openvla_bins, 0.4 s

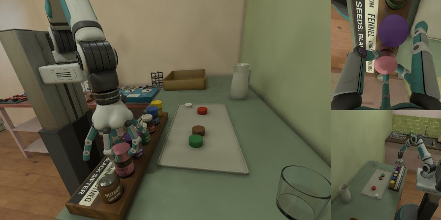R -130 114 439, 9 91 40, 53 29 -79, 51, tips 0 -33 146, 97 -31 142, 19 27 146, -20 28 146, -89 -29 146. Base. Camera 390, -9 -91 -40

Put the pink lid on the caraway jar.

128 132 130 128 128 128 58 128 126 129 128 128 128 129 129 129 127 129 129 128 128 128 128 128 128
